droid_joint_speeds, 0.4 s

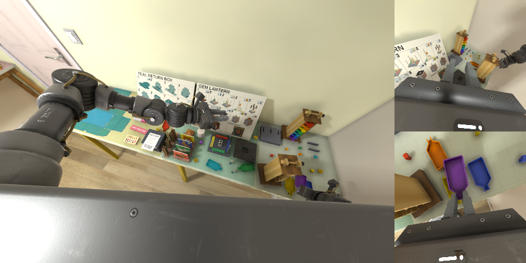R joints -5 82 -70 117 14 -44 102, 248 -522 78, 40 -18 -90, -42 -91 0, 14. L joints 80 23 -116 111 13 -16 -105, 490 -95 350, 27 -92 -28, -96 -28 1, 25. Torso joints 916. Base. Camera 119 3 798, 53 3 -85, 5 -100 0

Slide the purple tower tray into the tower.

[-0.41, -0.17, -0.25, 0.28, 0.99, 0.09, -1.29, 1.00, 0.00, 0.00, 0.00, 0.00, 0.00, 0.00, 0.00, 0.78, 0.000, 0.000, 0.000, 0.000]
